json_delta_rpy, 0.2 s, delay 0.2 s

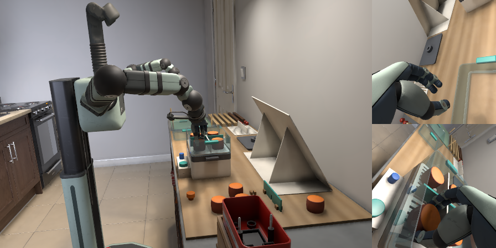R 442 -265 144, 4 0 -100, 34 94 1, 44, tips 12 10 104, 20 67 105, 5 67 105, -9 35 47. L 457 319 199, 0 0 -100, -76 65 0, 22, tips 12 -22 104, 20 -57 105, 5 -56 105, -8 -34 55. Base. Camera 320 -1287 462, 7 97 -23, 99 -9 -6

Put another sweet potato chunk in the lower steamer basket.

{"right": {"grip": 0.62, "thumb": {"thumb_x": -0.1, "thumb_y": -1.8, "thumb_z": -0.1}, "index": {"index_x": 0.0, "index_y": 2.2, "index_z": 0.0}, "middle": {"middle_x": 0.0, "middle_y": 2.2, "middle_z": 0.0}}, "left": {"position": {"x": -10.3, "y": 14.2, "z": -13.0}, "rotation": {"roll": -0.1, "pitch": -0.1, "yaw": -7.5}}}
